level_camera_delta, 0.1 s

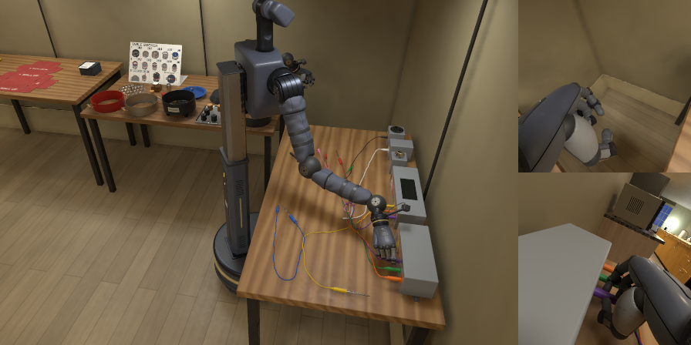R 477 1149 974, 22 88 -41, -18 -38 -91, 1, tips 13 35 106, 18 57 109, 7 45 62, -10 43 56, -22 42 51. L 277 1006 2145, 24 94 -25, -72 0 -69, 12, tips 17 -27 107, 17 -66 108, 6 -44 74, -10 -40 66, -21 -39 60. Base. Camera 2032, -1 60 80, 100 1 0

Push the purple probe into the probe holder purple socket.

R510498501500499500499t507524485i507476480m500500500r500500500l500500500 L502501501500500500499i500500500m500500500r500500500l500500500 B500500500
